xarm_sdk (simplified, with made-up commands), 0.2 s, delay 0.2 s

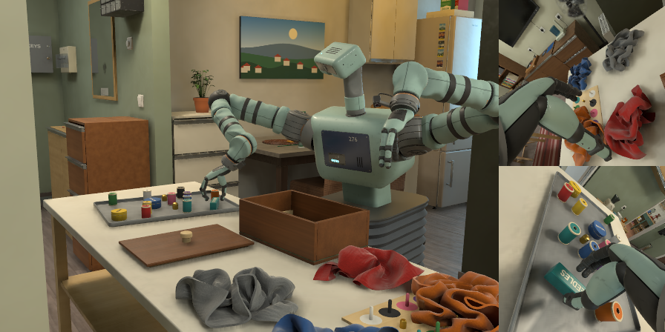R 442 -307 41, 0 0 -100, 67 -75 0, 38, tips 12 14 104, 17 65 105, 3 64 105. L 519 384 262, 0 0 -100, -96 -27 0, 81, tips 13 10 103, 18 -89 104, 3 -90 105. Base. Camera 1515 947 442, -69 -70 -17, -71 70 0
right.set_servo_cartesian([442.5, -307.1, 41.3, -179.9, 0.0, 41.7])
right.set_gripper_position(403)
right.move_thumb(12.3, 13.8, 104.4)
right.move_index(17.4, 64.8, 105.4)
right.move_middle(3.5, 64.2, 105.1)
left.set_servo_cartesian([519.1, 384.4, 262.3, 179.9, 0.0, -74.3])
left.set_gripper_position(850)
left.move_thumb(12.7, 10.3, 103.3)
left.move_index(17.8, -89.0, 104.3)
left.move_middle(3.4, -89.5, 105.2)
base.move(0.0, 0.0, 0.0)

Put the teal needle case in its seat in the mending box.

right.set_servo_cartesian([442.5, -307.4, 28.8, -179.8, 0.1, 41.7])
right.set_gripper_position(257)
right.move_thumb(12.4, 21.7, 104.5)
right.move_index(17.3, 57.4, 105.4)
right.move_middle(3.5, 57.3, 105.1)
left.set_servo_cartesian([518.9, 384.5, 262.4, 179.9, 0.0, -74.3])
base.move(0.0, 0.1, 0.0)
